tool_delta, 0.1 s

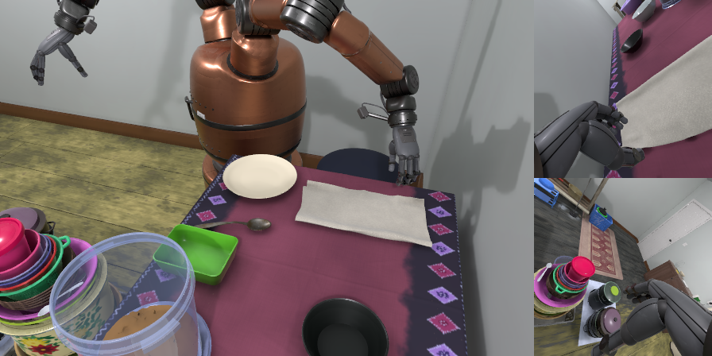R -511 345 889, 0 100 0, -90 0 -44, 81, tips 13 -10 103, 18 89 104, 3 90 105, -11 90 102. L 301 542 731, 0 100 0, -11 0 99, 44, tips 13 -11 104, 17 -68 105, 3 -68 105, -10 -68 102. Camera 617, -1 60 80, 100 2 0

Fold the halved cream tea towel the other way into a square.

R500500500 L542501501500500469501t500501500i500500500m500500500r500500500
